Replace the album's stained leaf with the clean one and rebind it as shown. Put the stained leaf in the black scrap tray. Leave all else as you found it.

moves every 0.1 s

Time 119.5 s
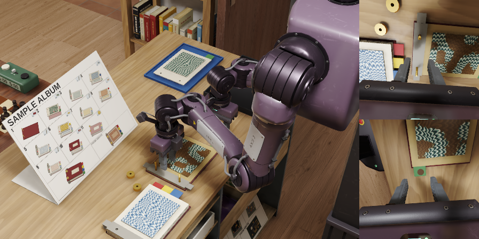C541 R530785563500600500417500556045e614728549 L490785527500600500556500583035e543727466

hold
hold
hold
Le503501498
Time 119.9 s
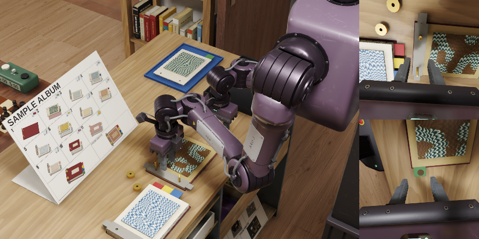C541 R530785562500600500417500556045e614728549 L490785527500600500556500583035e543727466

R501501500 L501500500
R501507500 L501507499
R500515500 L501514500
R499523500 L500521500
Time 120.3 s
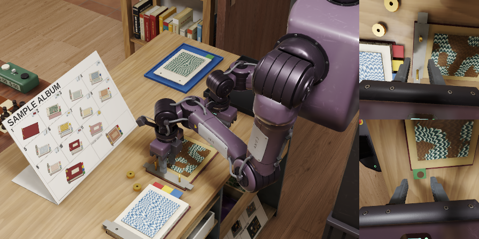C541 R529789562500600500417500556045e614728552 L490789527500600500556500583035e547728468

R500527500 L500524500e517498516
R501523501 L501521500e513498512
R501516500 L501514499
R501508499 L501507498
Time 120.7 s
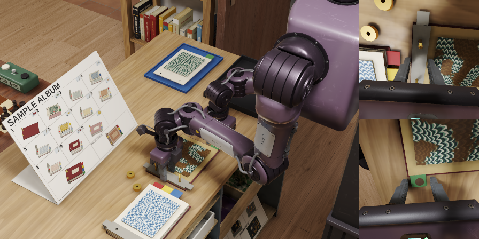C541 R529798563500600500417500556045e614728560 L489797527500600500556500583035e553727473

hold
hold
R500499500500500500460 L500499500500500500465
R500499500500500500460
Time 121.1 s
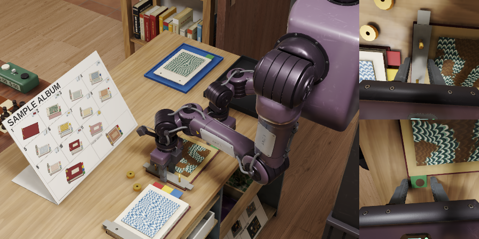C541 R529799563500600500417500556045e614728560 L489798527500600500556500583035e553727473

R501499500500500500460 L501499500
R501499499500500500460
L501499499
hold
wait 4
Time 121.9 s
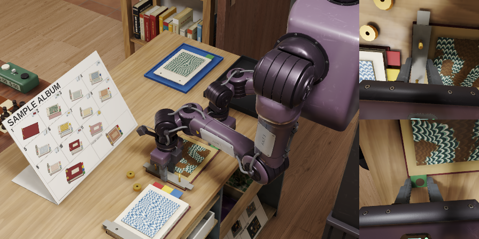C541 R529799563500600500417500556031e614728560 L490798527500600500556500583029e553727473

L501492499
R501498499 L501484499
R500491499 L500477499
R500482499 L500472500
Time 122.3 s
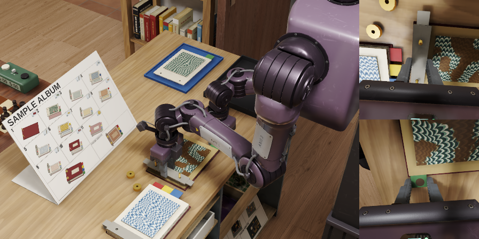C541 R529797563501600500417501556031e614728559 L490792527500600500556500583029e550728470

R500474499 L500471500
R501471499 L500472499
R501475499 L501478499
R501482500 L501485499
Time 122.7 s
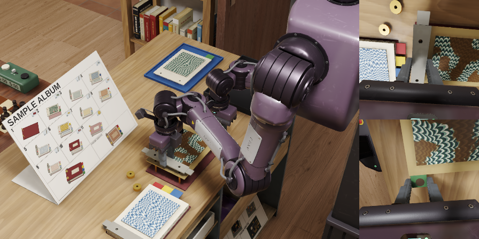C541 R529786562500600500417500556031e614728550 L489780527500600500556500583029e540727462

R501490500 L501492500
hold
hold
hold
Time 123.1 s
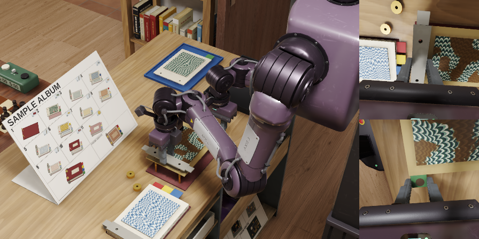C541 R529784563501600500417501556031e613728548 L489778527500600500556500583029e538727461

R500499500500500501500
R501499501 L501499498
R505499506 L499499493
R511499514 L495500487
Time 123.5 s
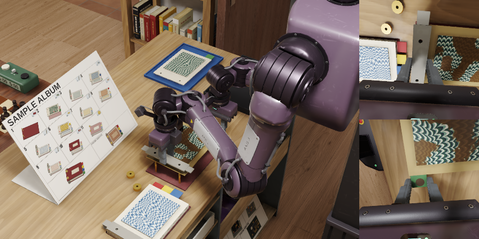C541 R530784564500600500417500556031e614728548 L489778526500600500556500583029e538727461

R517499523 L491500479
R522500531 L489500473
R526500537 L489499472
R528499540 L490499474
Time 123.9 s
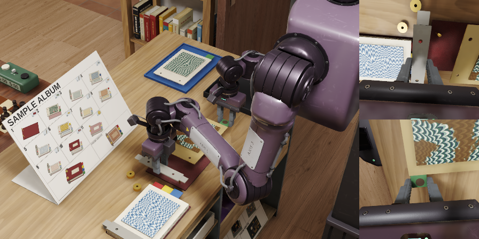C541 R539784577500600500417500556031e617728546 L484778515501600500556500583029e541727456

R529499542 L492500481
R529499542 L495500487
R529499542 L498499494
R528499543
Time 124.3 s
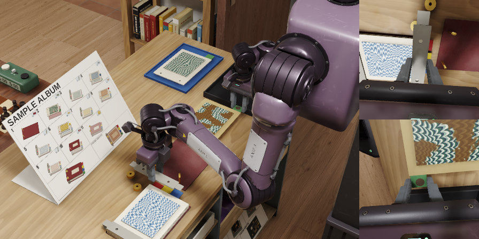C541 R549784593500600500417500555031e616728544 L481778509500600500556500583029e542727454

R529499542 L501500499
R529499542
R529499542
R529499542 L501499500
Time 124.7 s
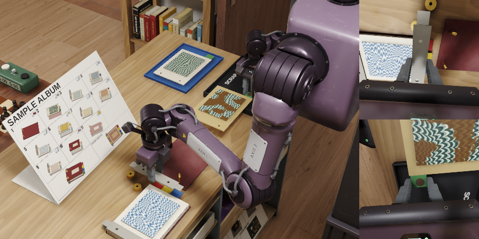C541 R562784613500600500417500555031e611728548 L481779509500600500556500583029e542727454

R529499542
R529499542
R529499542
R528499541
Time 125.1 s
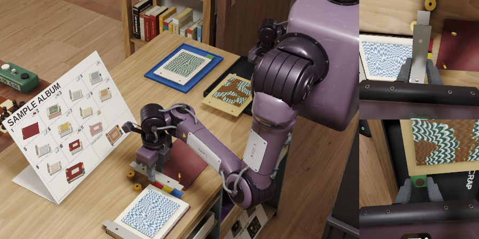C541 R576784634500600499417500555031e609728559 L481779509500600500556500583029e542727454

R529498541
R528498540
R525498536
R522498531
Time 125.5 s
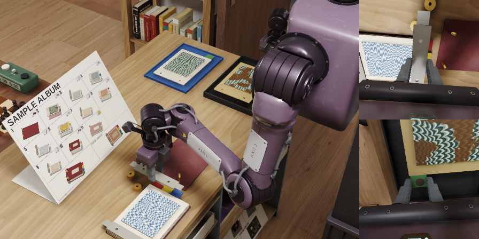C541 R587784652500600499417500556031e612725573 L482778510500600500556500583029e542727453

R516498522
R510498514
R505498506
hold
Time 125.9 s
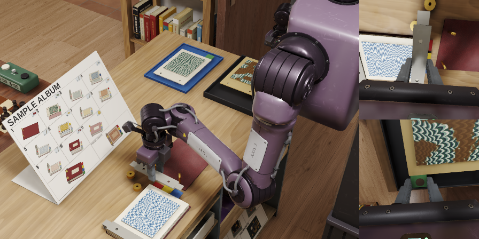C541 R592784660500600500417500556031e615723580 L482778510500600499556500583029e542727453

hold
hold
R500507498
R500516498
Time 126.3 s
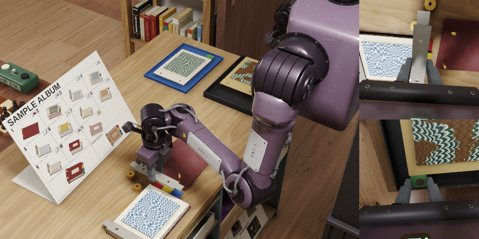C541 R592784659500600500417500556031e616723580 L482779510500600499556500583029e542727453

R500523499
R500526499
R501522498
R501515498
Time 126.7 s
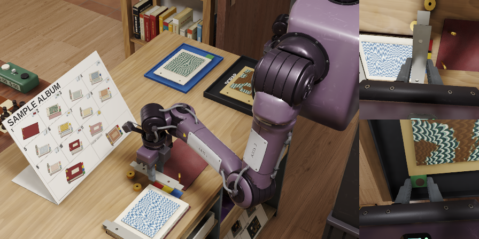C541 R592796659500600500417501556031e622722583 L482778510500600499556500583029e542727453

R500507498
hold
hold
hold
R500499499500500500514
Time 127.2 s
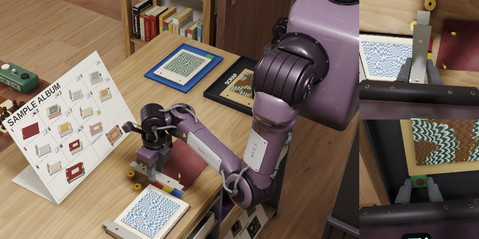C541 R592798659500600500417500556031e623721583 L482779510500600499556500583029e542727454

hold
hold
hold
hold
hold
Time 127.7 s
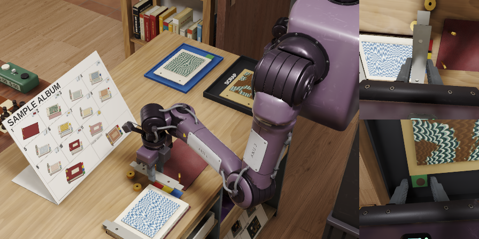C541 R592798659500600500417500556045e623721583 L482778510500600499556500583029e542727454

R500495499
R500487499
R500478499
R500471498
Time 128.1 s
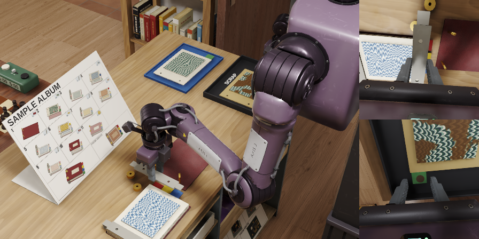C541 R592793660500600500417500556045e621722582 L482778510500600499556500583029e542727454

R500472498
R500478499
R500487499
R501494499
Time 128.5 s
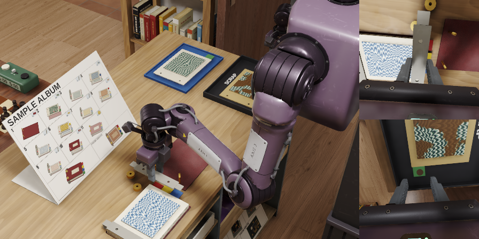C541 R592784659500600500417500556045e615723581 L482779510500600499556500583029e542727453

R501498499
hold
hold
B499497504
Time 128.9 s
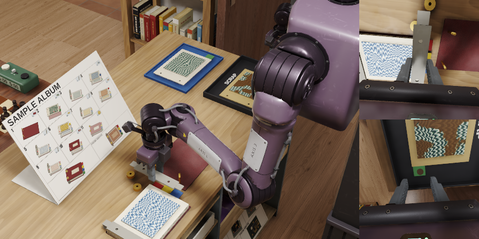C541 R592784659500600500417500556045e615723581 L482778510500600499556500583029e542727453

B497490514
B494479530
B492468545
B490459556
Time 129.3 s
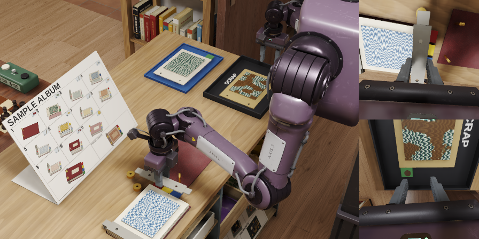C541 R583783664500600500411500547045e614723587 L488779504501600500547500588029e552727454

B489453564
B489450569
B489450569
B489453566
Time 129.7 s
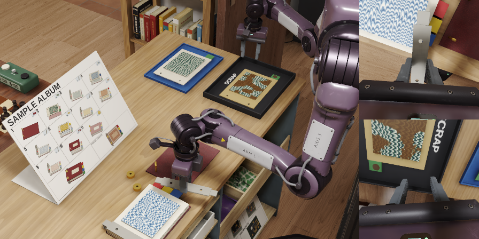C541 R564784675500600500404500527045e611723605 L505778498500600500528500596029e577727462

B490458559
B492465548
B494475535
B496486520
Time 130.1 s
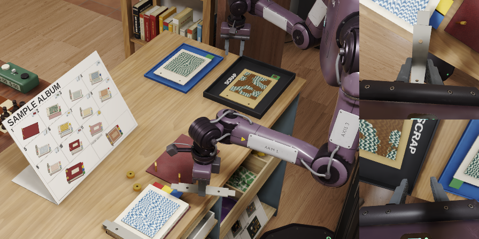C541 R551784678500600500401500514045e606723616 L516778495500600499514500599029e594727470

hold
hold
hold
hold
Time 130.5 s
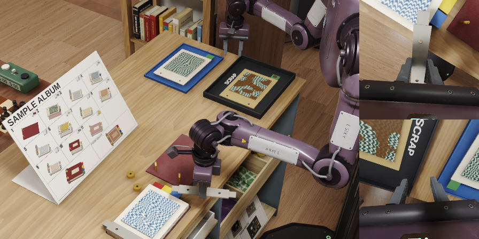C541 R550784677500600500401500514045e605723617 L516779494501600500514500599029e595727471

hold
hold
hold
hold
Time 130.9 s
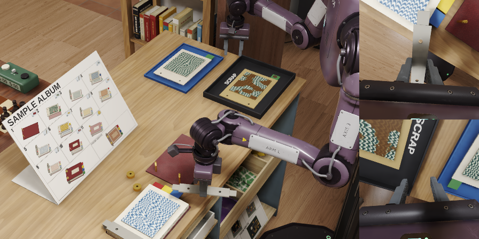C541 R551784678500600500401500514045e605723617 L516778495501600500514500599029e595727470

hold
R493499503500505500500
R484500510500510500500
R474500517500516500500
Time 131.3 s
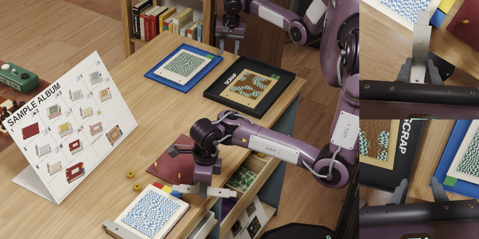C541 R547784680500600500402500521045e604721620 L516778495500600500514500599029e595727471

R466501521500521500500
R464504523501523501500
R468507520501521501500
R480509513501514500500
